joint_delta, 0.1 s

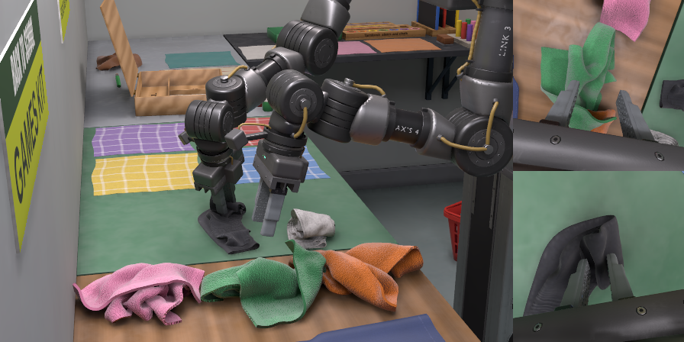R joints 31 -12 -32 47 -24 -99 99, 477 -52 833, -18 -33 -93, -65 -67 36, 23. L joints 3 4 -6 110 13 -98 -4, 466 266 927, 24 1 -97, 4 -100 0, 48. Torso joints 931. Base. Camera 705 1404 1437, -18 -92 -34, -98 20 -1

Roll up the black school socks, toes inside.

R482508508553492485503500 L500500500501500500500500 B500500500
